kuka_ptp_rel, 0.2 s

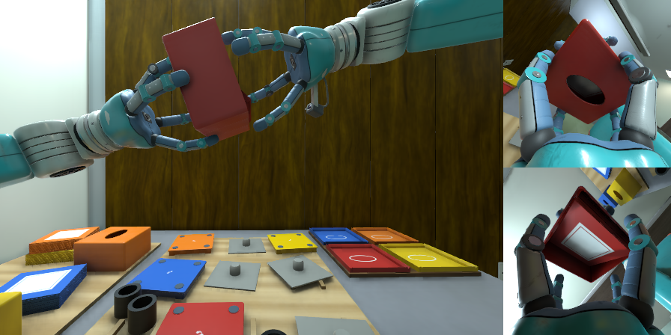R joints 102 59 -76 100 -22 35 42, 451 10 373, -1 94 -34, -100 1 8, 126, tips 0 -70 123, 70 0 124, 0 69 123, -69 0 124. L joints 47 50 -32 107 -14 36 -82, 451 83 344, 1 -94 34, 0 34 94, 111, tips 0 62 125, 64 0 125, 0 -62 125, -64 0 124. Torso joints 382. Base. Head 0 0. Camera 168 0 246, 100 0 0, 0 -100 0

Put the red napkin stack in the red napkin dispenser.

R: PTP_REL {A1 -0.09, A2 0.21, A3 0.08, A4 0.05, A5 0.04, A6 0.16, A7 -0.06}
L: GRIP(96.0)
